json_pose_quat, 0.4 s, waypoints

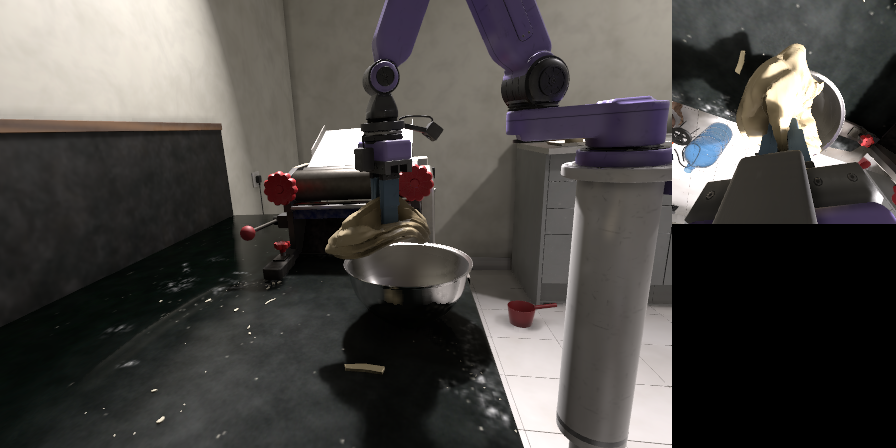R 329 -209 206, 1 0 -100, -19 -98 0, 15. Camera 715 254 346, -51 -83 -24, -84 54 -8
{"arm": {"position": [0.329, -0.209, 0.206], "rotation": [0.001, -0.995, 0.096, -0.004], "gripper": 0.015}}

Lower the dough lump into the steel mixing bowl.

{"arm": {"position": [0.287, -0.209, 0.206], "rotation": [-0.001, -0.990, 0.144, 0.000], "gripper": 0.008}}
